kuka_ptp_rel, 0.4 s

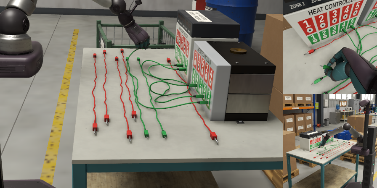R joints -69 55 -58 94 62 28 49, 600 295 91, 20 57 -80, 67 -67 -30, 1, tips 17 36 124, 16 59 125, 6 45 62, -10 43 56, -22 42 51. Torso joints 679. Base. Camera 357 -1601 574, 12 93 -36, 99 -11 5

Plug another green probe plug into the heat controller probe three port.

PTP_REL {A1 -1.53, A2 9.23, A3 -9.72, A4 -2.83, A5 -4.01, A6 7.50, A7 19.58}
GRIP(0.4)
SET_torso({t1 0.9})
